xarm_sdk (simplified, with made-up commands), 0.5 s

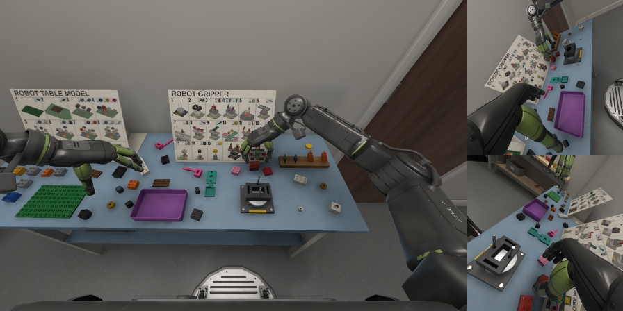R 492 -85 933, -12 -1 -99, -2 100 0, 57, tips 15 10 125, 21 82 126, 4 83 126, -12 83 122, -27 82 111. L 338 304 1039, 0 0 -100, -63 77 0, 96, tips 15 12 123, 21 -106 124, 4 -106 125, -13 -107 122, -28 -104 102. Base. Head 0 49. Camera 101 2 1401, 66 0 -75, 0 -100 0
right.set_servo_cartesian([491.8, -84.7, 932.6, -179.8, -7.1, -178.8])
right.set_gripper_position(506)
right.move_thumb(15.0, 10.4, 124.6)
right.move_index(20.6, 82.3, 125.7)
right.move_middle(4.1, 82.8, 125.7)
right.move_ring(-12.3, 82.8, 121.6)
right.move_little(-26.7, 82.2, 111.0)
left.set_servo_cartesian([337.6, 304.4, 1038.6, 179.7, 0.0, -140.6])
left.set_gripper_position(850)
left.move_thumb(15.1, 12.0, 123.1)
left.move_index(21.1, -105.7, 124.2)
left.move_middle(4.0, -106.2, 125.3)
left.move_ring(-12.5, -106.9, 121.5)
left.move_little(-28.1, -104.4, 102.2)
base.move(0.0, 0.0, 0.0)
head.move(0.0, 48.7)

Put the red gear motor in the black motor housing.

right.set_servo_cartesian([530.0, -85.4, 878.9, -179.4, -0.1, -178.6])
right.set_gripper_position(422)
right.move_thumb(15.1, 13.4, 124.5)
right.move_index(20.6, 80.0, 125.4)
right.move_middle(4.1, 80.3, 125.5)
right.move_ring(-12.5, 80.8, 121.6)
right.move_little(-27.7, 82.2, 109.0)
left.set_servo_cartesian([337.5, 304.3, 1038.9, 179.7, 0.0, -140.6])
head.move(-0.1, 48.7)
